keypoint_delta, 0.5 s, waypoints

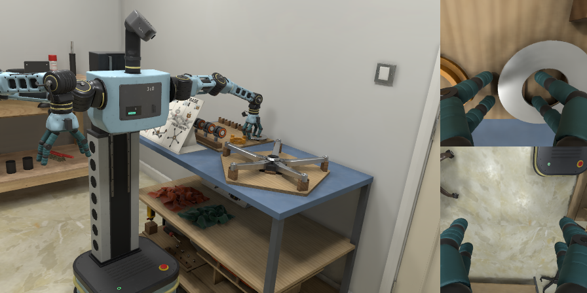R -440 408 1065, 0 100 0, 72 0 69, 112, tips 19 -66 131, 19 66 131, -19 66 131, -19 -66 131. L 229 604 2098, 2 100 1, 77 -2 63, 52, tips 19 34 131, 19 -34 130, -19 -33 131, -19 33 131. Base. Camera 1398, 2 31 95, 100 -7 0

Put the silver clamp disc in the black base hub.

R500500500r500500500 L501508500503499503496500498t500500500i500500500m500500500r500500500 B500500500
